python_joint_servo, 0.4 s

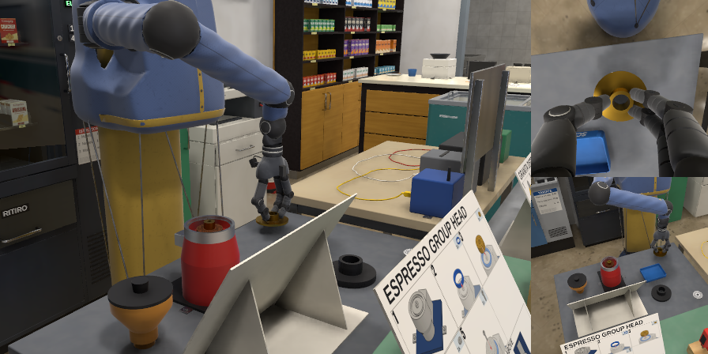R joints 91 17 -116 118 -67 -11 98, 550 12 59, -1 0 -100, -1 100 0, 28, tips 0 -25 176, 15 26 178, -15 25 177. Torso joints 734. Base. Camera 1568 -1037 588, -68 68 -28, 71 71 0
arm.servo_j([1.582, 0.303, -2.022, 2.061, -1.170, -0.193, 1.707])
arm.gripper.move(0.028)
arm.move_thumb(0.000, -0.025, 0.176)
arm.move_index(0.015, 0.026, 0.178)
arm.move_middle(-0.015, 0.025, 0.177)
torso.move(0.734)
base.move(0.000, 0.000, 0.000)

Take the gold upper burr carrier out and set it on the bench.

arm.servo_j([1.543, 0.294, -2.038, 2.034, -1.150, -0.230, 1.687])
arm.gripper.move(0.014)
arm.move_thumb(0.000, 0.016, 0.154)
arm.move_index(0.015, -0.009, 0.163)
arm.move_middle(-0.015, -0.009, 0.163)
